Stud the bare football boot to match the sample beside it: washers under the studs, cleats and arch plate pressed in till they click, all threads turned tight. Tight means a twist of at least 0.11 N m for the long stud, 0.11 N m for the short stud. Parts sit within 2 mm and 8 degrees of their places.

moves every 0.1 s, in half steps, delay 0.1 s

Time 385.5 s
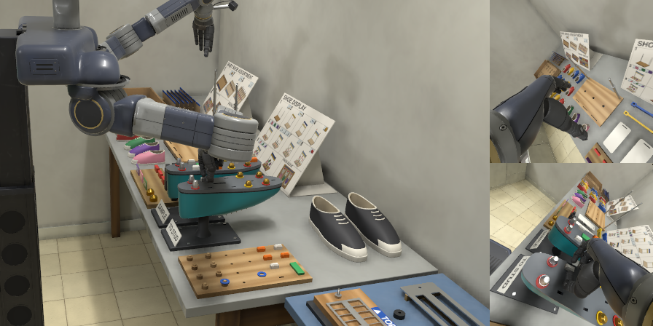C520 R484651631499600501468499595009t518530606i518564608m506543573r490541564l478540557e501587530 L474583771500600499499499400096t515512623i521394624m504394625r487393622l472396602e409571724

R500476497
R507468487
R524474470l500499501
R544482453502500501500e482506453
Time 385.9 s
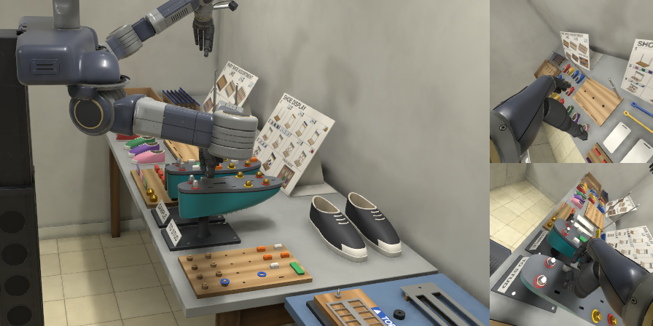C520 R484647630499600501468499595008t518530606i518563608m506544574r490541566l479540559e500586529 L474583771500600499499499400096t515512623i521394624m504394625r487393622l472396602e409571724

R561490435502498501500e476510444
R568498426e471518440
R570502422503498500500e470522446
R571510425e471524455
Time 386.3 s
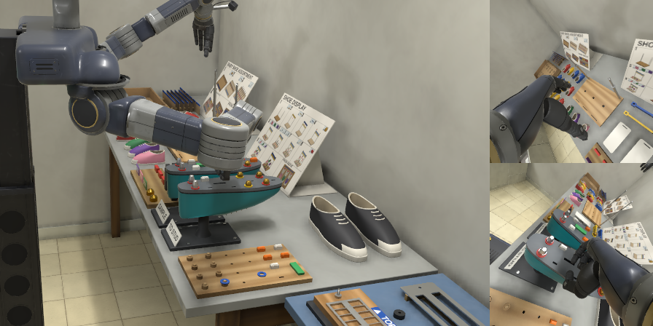C520 R496645618499600502468497595008t518530606i518563608m506544574r490540566l478539559e495588517 L474583771500600499499499400096t515512623i521394624m504394625r487393622l472396602e409571724

R568524428e476526468
R563542432500498500500e479532478
R557558437502498501500e482538487
R553566442
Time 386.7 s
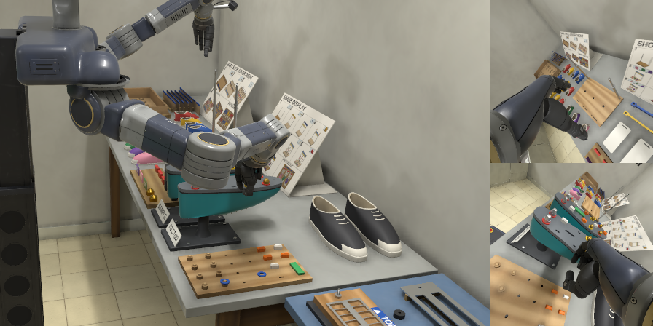C520 R512650602499600504467496594008t518530606i518563608m506544574r490540566l478539559e489594508 L474582771500600499499499400096t515512623i521394624m504394625r487393622l472396602e409571724

R552570444
R551570446501498498500
R551570446e498532513
R547570448e503530520
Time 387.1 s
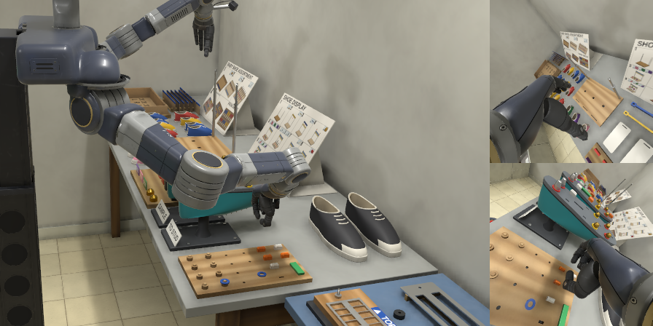C520 R523665590498600505466494594008t518530606i518563608m506544574r490540566l478539559e486604508 L474582771500600499499499400096t515512623i521394624m504394625r487393622l472396602e409571724

R541570456500500500500e505528523
R528564468
R514548483
R502530494
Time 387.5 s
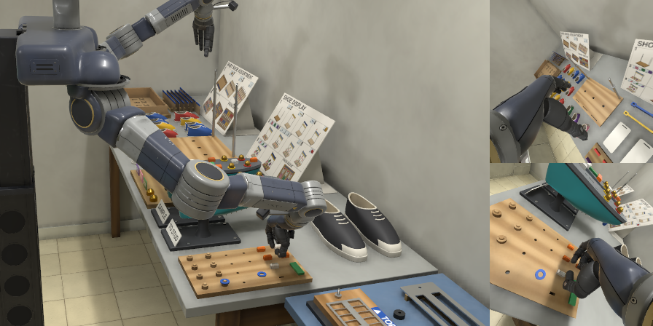C520 R533680581497600506466494594008t518530606i518563608m506544574r490540566l478539559e486610512 L474582771500600499499499400096t515512623i521394624m504394625r487393622l472396602e409571724

R498512499
hold
R498498499
hold
